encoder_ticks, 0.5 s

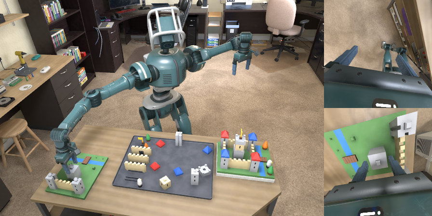R joints 71 85 -72 38 -90 87 -90, 290 -767 98, 1 0 -100, 69 -73 1, 59. L joints 121 71 -88 110 -69 115 -135, 358 342 315, 0 0 -100, 0 -100 0, 110. Torso joints 412. Base. Camera 1262 -794 1006, -71 42 -57, 54 84 -5
2855,3012,1224,2485,1029,3043,1024,59,3424,2855,1045,3303,1268,3358,507,110,412,0,0,2048

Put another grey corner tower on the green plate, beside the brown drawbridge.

2863,3016,1245,2778,967,3081,1098,52,3424,2855,1045,3303,1268,3358,507,110,412,0,0,2048
